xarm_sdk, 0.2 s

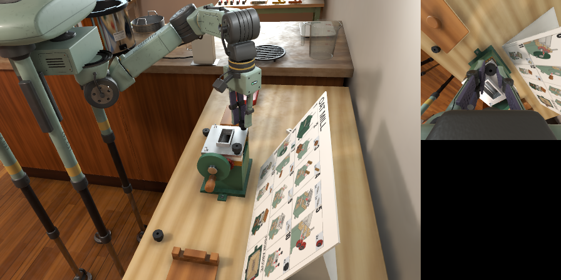R 711 -188 171, 0 0 -100, 71 -71 0, 23. Base. Camera 750 -908 645, -15 79 -60, 99 12 -9
arm.set_servo_cartesian([710.7, -188.1, 171.0, -180.0, 0.1, 45.1])
arm.set_gripper_position(161)
base.move(0.0, 0.0, 0.0)

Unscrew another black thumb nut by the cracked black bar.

arm.set_servo_cartesian([710.7, -188.1, 171.0, -180.0, 0.1, 74.6])
arm.set_gripper_position(105)
